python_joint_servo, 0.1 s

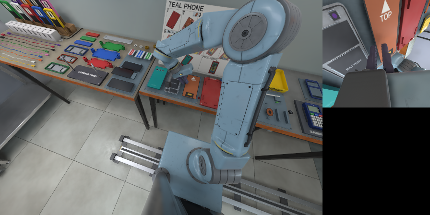R joints -18 31 33 106 -69 100 38, 416 209 850, 0 -60 -80, 1 -80 60, 12. Torso joints 343. Base. Camera 0 204 1310, 44 14 -89, 31 -95 0
arm.servo_j([-0.316, 0.535, 0.583, 1.853, -1.209, 1.752, 0.657])
arm.gripper.move(0.012)
torso.move(0.343)
base.move(0.000, 0.000, 0.000)

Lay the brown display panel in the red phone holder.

arm.servo_j([-0.316, 0.544, 0.583, 1.862, -1.207, 1.734, 0.677])
